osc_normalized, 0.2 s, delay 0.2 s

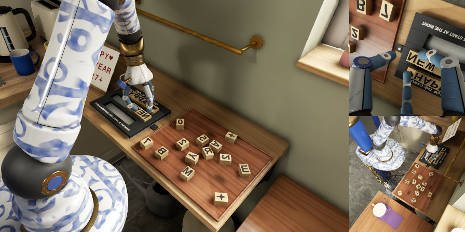R 439 157 80, -4 -28 -96, 19 94 -28, 48, tips 0 -32 146, 28 16 146, -27 16 146. Base. Camera 20 -359 605, 57 51 -65, 69 -72 4

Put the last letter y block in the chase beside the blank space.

[-0.034, -0.306, -0.002, 0.011, 0.018, -0.356, 0.33, 0.000, 0.000, 0.000, 0.000, 0.000, 0.000, 0.000, 0.000, 0.000, 0.000, 0.000, 0.000]
